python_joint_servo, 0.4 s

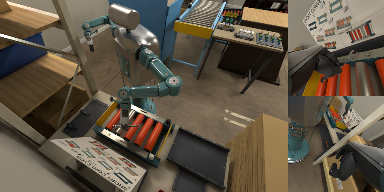R joints 103 109 -95 126 120 -71 -61, 288 -380 196, 0 0 -100, 31 95 0, 9, tips 17 30 106, 18 64 107, 7 44 75. L joints 113 93 -114 125 48 -88 98, 388 506 162, 0 0 -100, -46 -89 0, 9, tips 15 -34 124, 21 -58 126, 5 -59 125. Torso joints 303. Base. Camera 518 920 941, -35 -55 -76, -85 53 1
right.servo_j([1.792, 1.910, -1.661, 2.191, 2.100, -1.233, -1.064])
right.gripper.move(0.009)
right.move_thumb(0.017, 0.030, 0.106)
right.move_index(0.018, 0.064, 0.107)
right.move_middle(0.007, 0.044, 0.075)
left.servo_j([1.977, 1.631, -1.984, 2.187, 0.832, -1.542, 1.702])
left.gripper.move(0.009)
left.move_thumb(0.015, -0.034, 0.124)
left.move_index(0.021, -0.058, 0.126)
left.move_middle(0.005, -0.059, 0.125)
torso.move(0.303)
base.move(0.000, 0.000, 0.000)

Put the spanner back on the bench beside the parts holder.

right.servo_j([1.792, 1.910, -1.661, 2.192, 2.099, -1.233, -1.063])
right.move_thumb(0.018, 0.030, 0.106)
left.servo_j([1.977, 1.629, -1.984, 2.184, 0.834, -1.542, 1.696])
left.gripper.move(0.000)
left.move_thumb(0.016, -0.046, 0.121)
left.move_index(0.020, -0.052, 0.124)
left.move_middle(0.004, -0.056, 0.124)
base.move(0.000, 0.003, -0.026)
